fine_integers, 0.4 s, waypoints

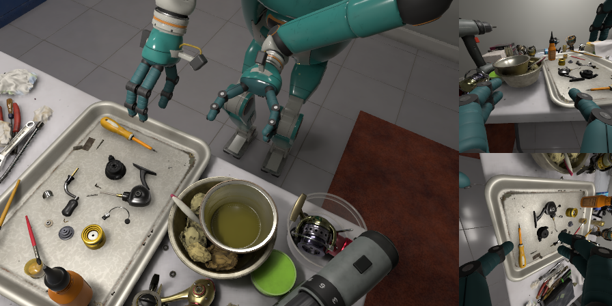R 667 -80 872, 49 1 -87, 87 2 49, 70, tips 0 -44 144, 12 43 144, -12 43 144. L 586 74 839, 97 5 -23, 1 -99 -16, 108, tips 0 63 145, 12 -62 147, -12 -62 147. Camera 1026 223 1375, -55 -20 -81, -46 88 9
66734,-7995,87214,19144,19572,5058,7017,0,-4392,14350,1152,4340,14444,-1151,4330,14440,58555,7404,83869,-23553,1341,-18655,10760,0,6301,14529,1152,-6169,14694,-1151,-6169,14671

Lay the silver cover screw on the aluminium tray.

65336,-8496,88031,18944,19654,5181,7899,0,-4858,14544,1151,4747,14639,-1151,4731,14634,58533,7403,83885,-23554,1335,-18645,10794,0,6302,14523,1152,-6204,14688,-1152,-6204,14664
